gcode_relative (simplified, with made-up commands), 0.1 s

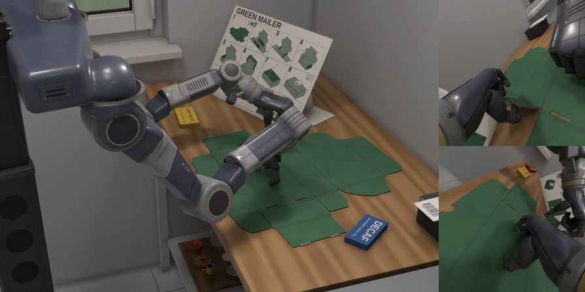R 526 11 809, 1 -1 -100, 0 100 -1, 40, tips 15 9 115, 15 84 116, 6 44 74, -10 40 66, -22 39 60. L 656 126 849, 25 -26 -93, -70 62 -36, 28, tips 16 -17 106, 16 -76 107, 6 -44 74, -10 -40 66, -21 -39 60. Base. Camera -191 -1319 1769, 35 79 -50, 91 -41 0

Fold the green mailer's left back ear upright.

T1 G91 G1 X0.0 Y0.0 Z0.0 A0.0 B0.0 C0.0 S43.2
T2 G91 G1 X0.7 Y-6.8 Z1.5 A-2.6 B1.7 C2.1 S27.4
